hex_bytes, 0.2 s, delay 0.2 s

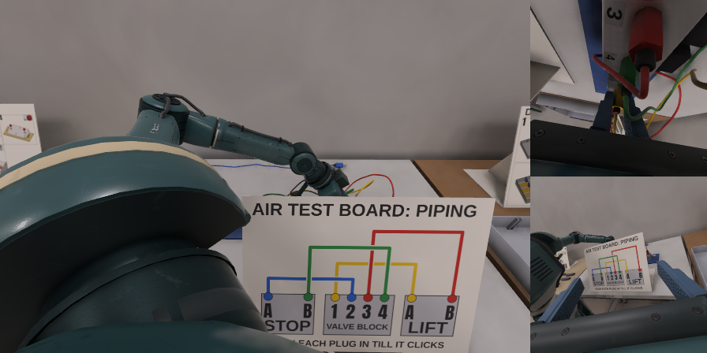R 435 208 -148, -39 10 91, 91 16 37, 110. L 228 469 441, 69 72 -3, 3 1 100, 17. Base. Head 55 40. Camera 543, 0 64 77, 100 0 0

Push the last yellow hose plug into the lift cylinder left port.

800800800800800800000807800807800800800FFA800800800800800
